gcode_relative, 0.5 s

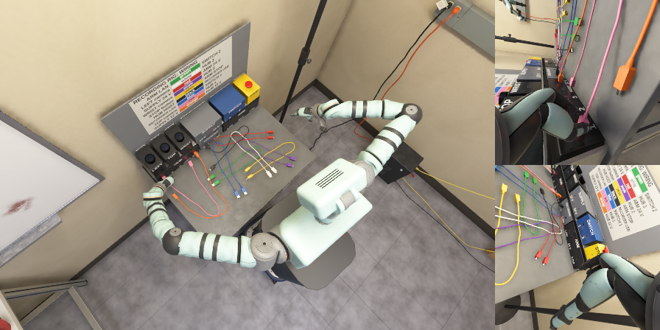R 432 -330 200, 15 -21 -97, 82 57 0, 61, tips 13 -11 103, 13 89 104, 5 37 63. L 611 374 42, 57 7 -82, -10 99 2, 4, tips 13 -28 104, 13 -51 106, 6 -38 52. Base. Camera 108 336 1304, 24 -25 -94, -61 -79 6

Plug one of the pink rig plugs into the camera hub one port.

T1 G91 G1 X-0.4 Y0.1 Z0.2 A0.0 B0.0 C0.0 S60.5
T2 G91 G1 X-0.3 Y-0.2 Z0.3 A0.0 B0.0 C0.0 S8.1
T2 M100 (thumb) -3.5 38.0 20.0
T2 M100 (index) -7.1 -38.3 22.1
